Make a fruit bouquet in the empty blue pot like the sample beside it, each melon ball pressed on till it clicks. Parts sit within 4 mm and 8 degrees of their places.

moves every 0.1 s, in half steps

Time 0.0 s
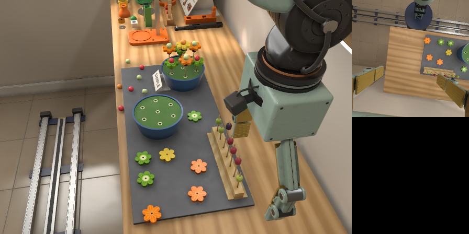C545 R538628341500600500483500599176e441478330

R500500500500500500460
R499504514500500500460
R495508535500500500460
R490516566500500500460
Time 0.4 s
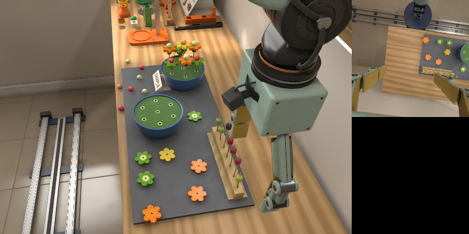C545 R538630346500600500483500599155e441479331

R487526600500500500460
R486532620500500500460
R485534624500500500460
R484534626503500500460
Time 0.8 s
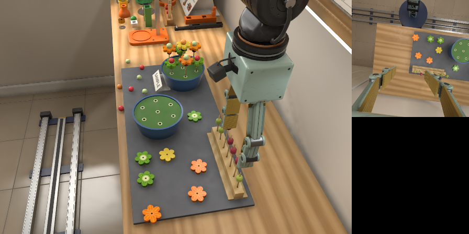C545 R535635367500600499484501599104e443481343

R485538627503500500460
R486540622503500500460
R486542622503498500460
R486546622506498499473
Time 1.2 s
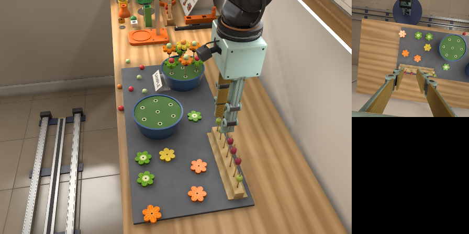C545 R532644394500600498483502599047e447487359

R489550622506500499500
R490554618
R491558616
R493552595
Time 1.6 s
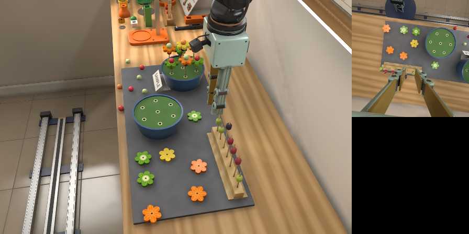C545 R529657423499600498483502599034e451496375

R497540564
R500524536
hold
hold
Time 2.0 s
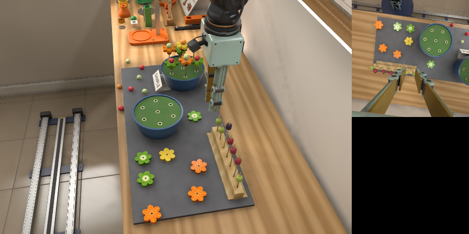C545 R529661429500600499483501599034e453501381

R501498498
hold
R500502500500498500500
R503502503501492498500
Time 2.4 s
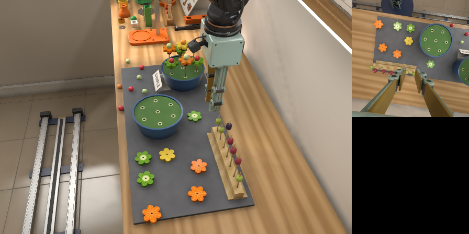C545 R529661429500600500483500599034e453500381

R508504506501482496500
R515508510502464491500
R521512515504450488500
R521518515508442486500
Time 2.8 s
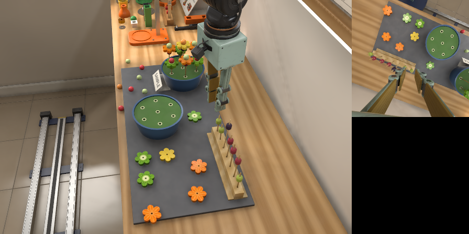C545 R533664432506600503454500589034e453501381

R520522514508440486500
R516524513510442488500
R511524509510446490500
R509524505512452492500
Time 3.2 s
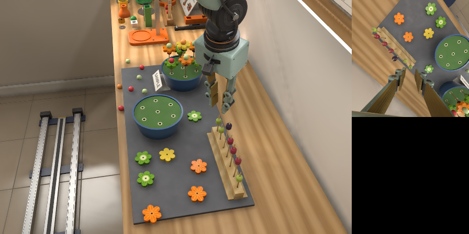C545 R536669434510599513422500562034e455502380

R509524505512456492500
R505528504511456493500
R502528504511456496500
R502524501510464498500
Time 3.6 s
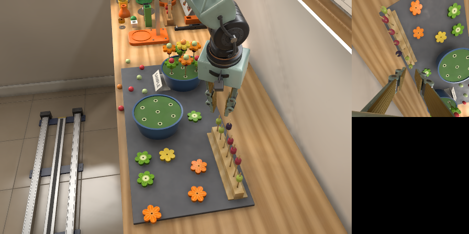C545 R537675435508597523406500534034e460504377

R501516498507478498500
R499506502504488498500
hold
R500502500
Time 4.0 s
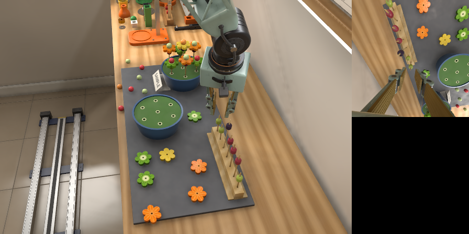C545 R537676435507596526404500526034e462506376

hold
hold
R500518500
R500544500
R502560501
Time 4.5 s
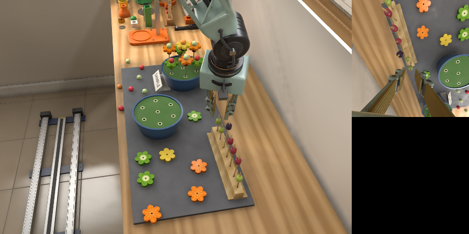C545 R537680435507596526404500527034e464508377

R500552500
R501530498
R501512498
hold
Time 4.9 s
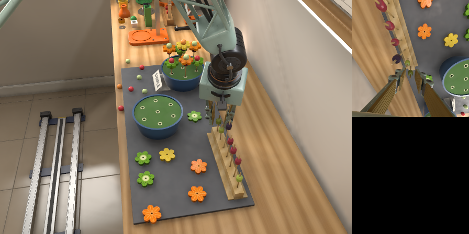C545 R537688435507596526404500527034e468513379

R500498500500500500481
hold
R500500500
hold
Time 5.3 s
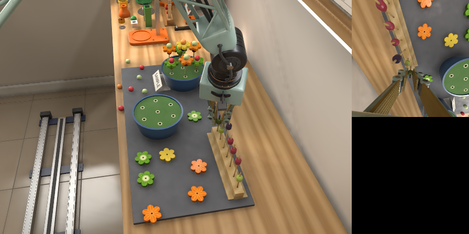C545 R537688435507596526404500527017e468513379

hold
hold
R500478500500500500496
R499450502
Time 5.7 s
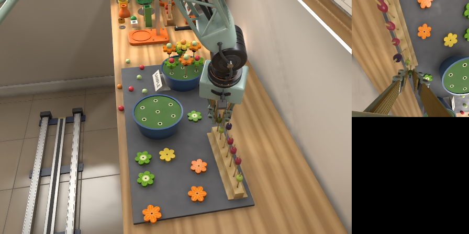C545 R537685435507596526404500527017e467512379

R494414501500498500500
R487396503500496500500
R462406508499488502500
R438436517499478502500
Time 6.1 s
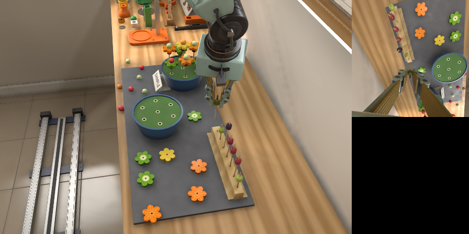C545 R532665436507596527402501521017e457500374

R412480527500470503500
R392508529500464503500
R388528531500462503500
R392532529500464503500
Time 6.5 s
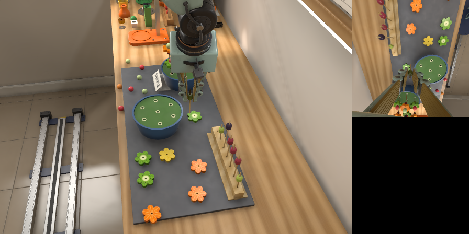C545 R509667442501596527400502495017e448494377

R417526520499472504500
R443518513501480506500
R471510507
R492506504500496503500
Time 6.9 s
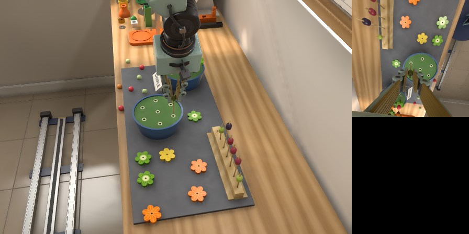C545 R499670445496596527401500484017e445494381

hold
hold
R500504500
R499508502
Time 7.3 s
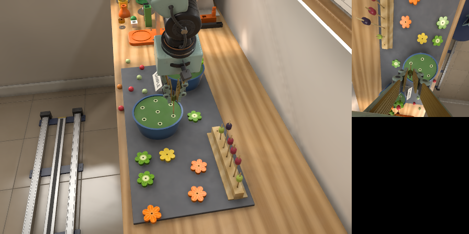C545 R499671445495596527401500483017e445495381

R500510503
R500510503
R500516500
R500526500
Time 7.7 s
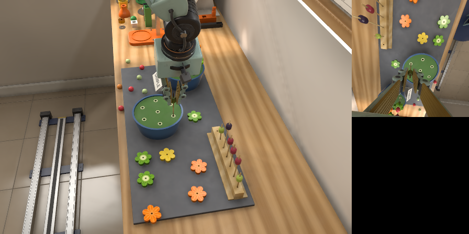C545 R499674445495596527401500483017e447496382

R501536498
R500542497
R500536497
R501528498
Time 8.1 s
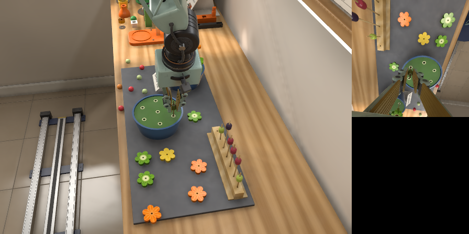C545 R499682445495596527401500483017e451501385

R501514498
hold
hold
hold
R500500500500500500516
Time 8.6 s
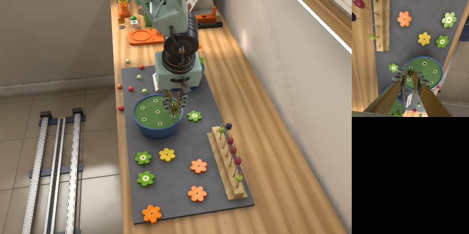C545 R499683445495596527401500483017e452502386

hold
hold
hold
R500494500
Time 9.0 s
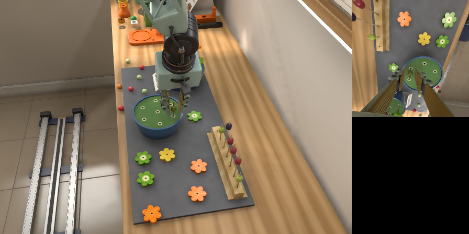C545 R499683445495596527401500483033e452502386

R500454500
R500418500
R498432499
R500478500
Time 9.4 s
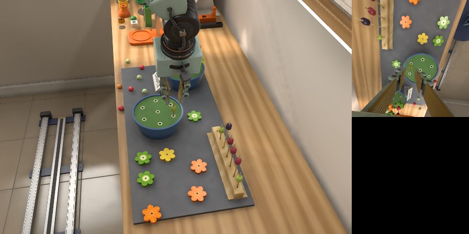C545 R499671444496596527401501483033e446495381

hold
hold
R503482503500504500500
R506470505497508500500
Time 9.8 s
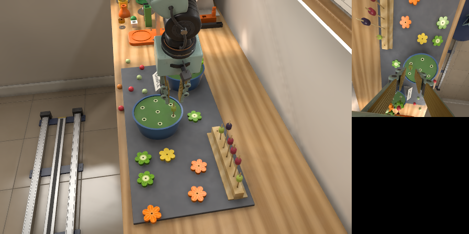C545 R500670445496596527401500485033e445494381

R514470511494522501500
R523488519490536500532
R527502524487542500500
R527510524487544500500
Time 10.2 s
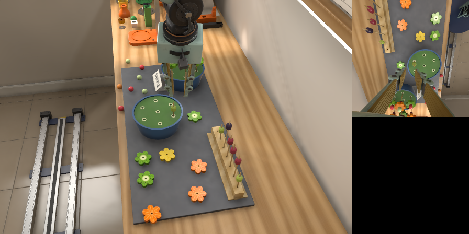C545 R504666448501598521400499507033e442494383

R530518524489544501500
R530518527489546501500
R530520527489548501500
R533532526487552503500
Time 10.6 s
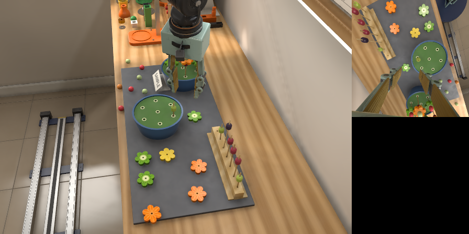C545 R509669453504599513407499536065e445500392

R533546526488552506500
R531566528489550507500
R528586523491544505500
R522604518495534503500
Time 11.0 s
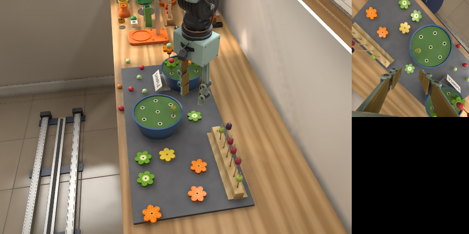C545 R516681458501600502427499568065e454515403

R514606511497522500500
R506584505501512498500
R500554503503504497500
R498524499
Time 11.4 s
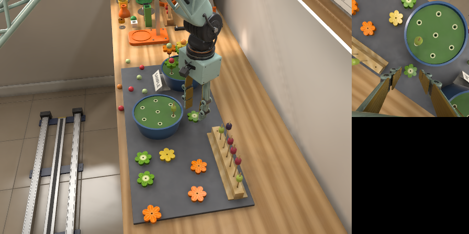C545 R519701461499600499438500578065e461528410

hold
hold
hold
R500514503
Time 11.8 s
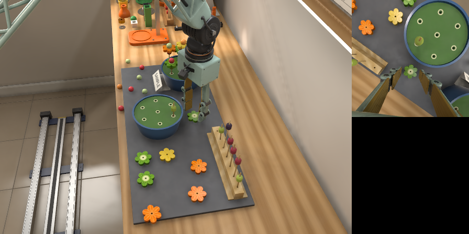C545 R519702461500600500438500578065e461528410

R500524503
R500520500500500500480
hold
R500498500
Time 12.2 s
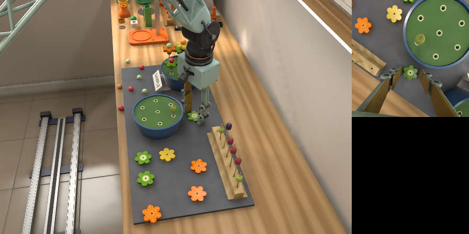C545 R519705461500600500438500578063e462530411

hold
hold
hold
hold
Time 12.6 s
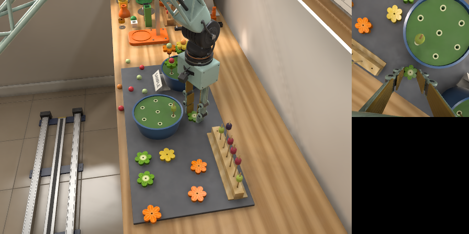C545 R519705461500600500438500578047e462530411

R500502500500500500497
hold
hold
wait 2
R500482500
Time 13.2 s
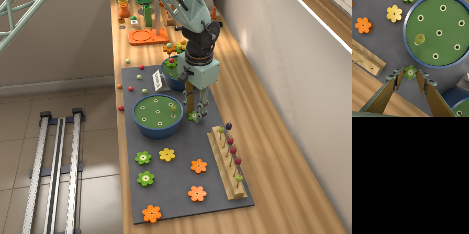C545 R519705461500600500438500578045e462530411

R500458500
R500420500
R498394499500498500500
R494380495499492502500
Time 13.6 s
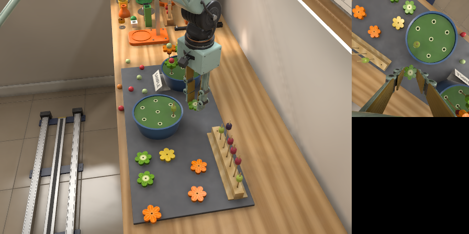C545 R519690461501600501437500578045e457520406

R489382491499482502500
R477402484499462502500
R463424476499444502500
R454462468499430502500
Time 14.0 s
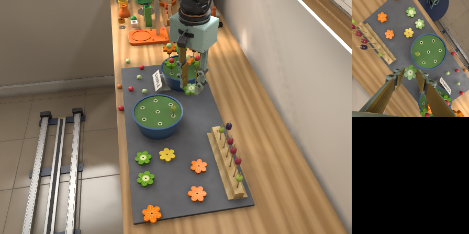C545 R513668457501600501416500554045e447506398

R450492463497422503500
R448510463497420503500
R449516464499422502500
R460514470499436502500
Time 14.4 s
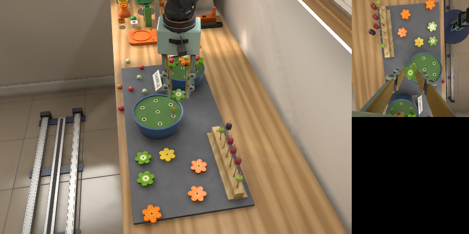C545 R502669449501600501400501498045e442499394

R471512479499456502500
R485506490497476503500
hold
hold
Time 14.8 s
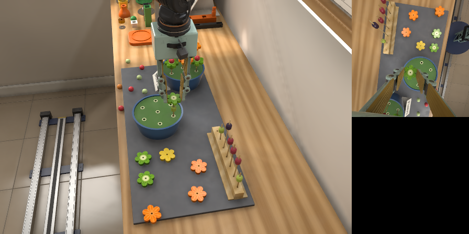C545 R499671447500600500402500483045e441498393

hold
R501506498
R501512498
R500518500
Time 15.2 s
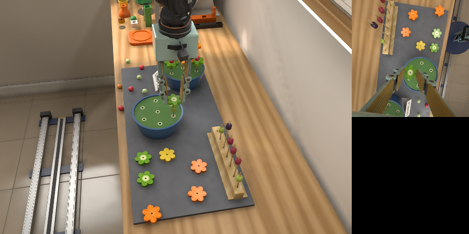C545 R499672447499600500401499483045e441499394

R499522502
R500526500
R500526500
R500514500
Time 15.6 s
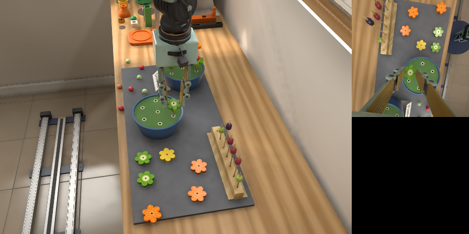C545 R499678447499600500401499483045e444502396

R500504500
hold
hold
R500500500500500500517
hold
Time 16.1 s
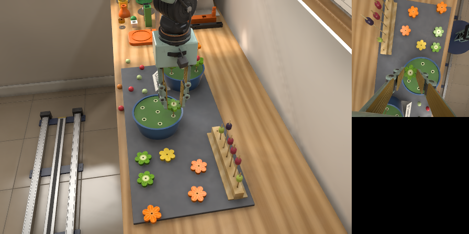C545 R499678447499600500401499483045e444502396

hold
hold
hold
hold
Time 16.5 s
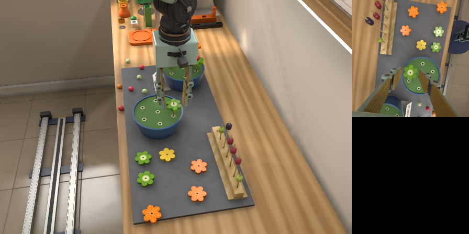C545 R499678447499600500401499483062e444502396

R500496500
R500474500
R500452500
R500460500
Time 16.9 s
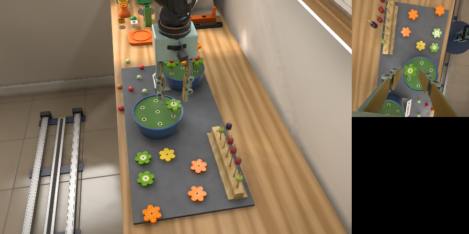C545 R499672447500600500401500483062e441499394

R500488500
hold
hold
R496484505
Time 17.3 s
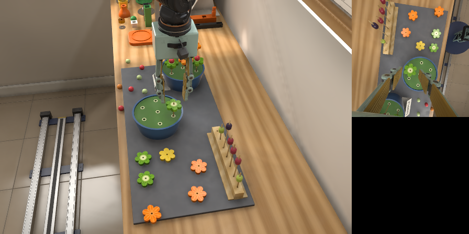C545 R499670447499600500401499483062e441499394

R491472511
R473478530
R457500550498500499473
R439526572
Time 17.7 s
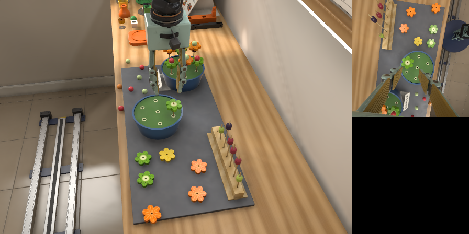C545 R494667453500600500401500483062e436497396

R431540583500500500500
R428548589
R427548588
R427546588
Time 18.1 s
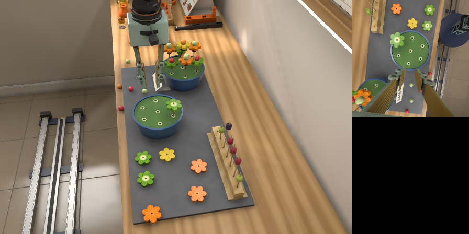C545 R477677473500600499401500483035e430503411

R427548588
R427548588
R428550586
R434558578
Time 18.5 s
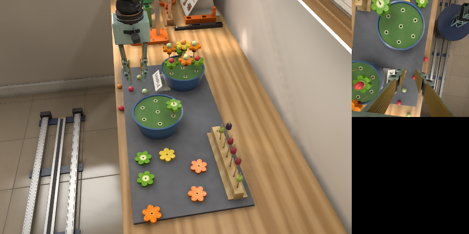C545 R463686490500600498401500483035e423512425

R444568566
R465564541
R485550519
R497526503
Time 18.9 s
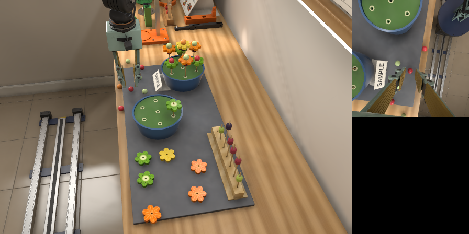C545 R455699500500600498401500483035e421522436

hold
hold
R502500501
hold
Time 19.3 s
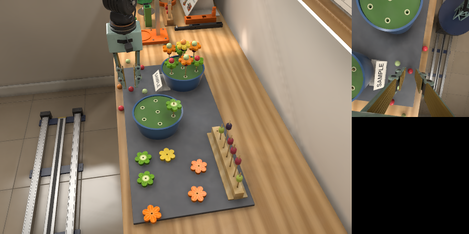C545 R455700499500600500401500483035e421522436

hold
R500520500
R502538501500500500484
R502532501
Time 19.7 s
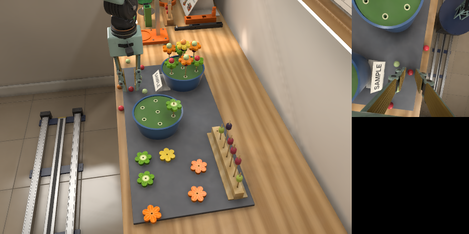C545 R455706500500600499401499483035e422525438

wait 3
R499502502
hold
hold
R500502500
hold
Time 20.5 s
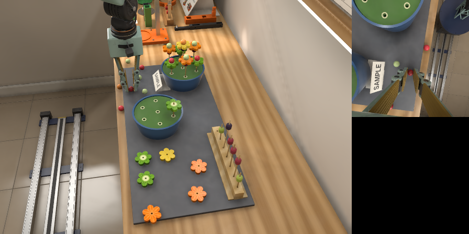C545 R455705500500600500401500483021e423526438

hold
R503482497
R508460491
R524432470
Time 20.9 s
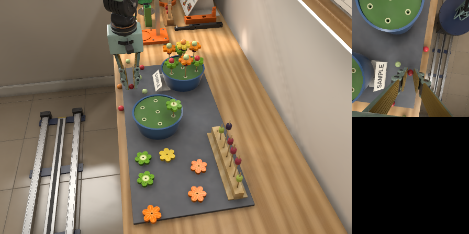C545 R457700498500600500401500483021e422523436

R541422449
R559426427
R569440417
R574450411
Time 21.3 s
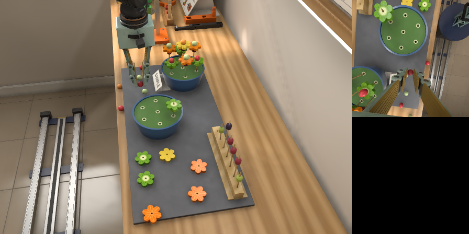C545 R469685483500600501401500483021e426510422

R574450411
R574448411
R574450411
R574450411
